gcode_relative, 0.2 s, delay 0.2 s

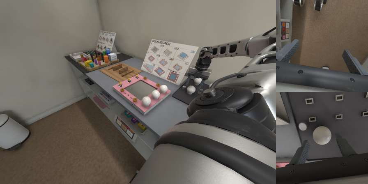R 167 -690 74, 0 0 -100, -100 -10 0, 66. L 293 199 396, 0 0 -100, 0 100 0, 110. Base. Head -48 39. Camera 98 -63 432, 52 -57 -63, -74 -68 0

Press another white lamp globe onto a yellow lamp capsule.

T1 G91 G1 X0.2 Y0.1 Z-12.9
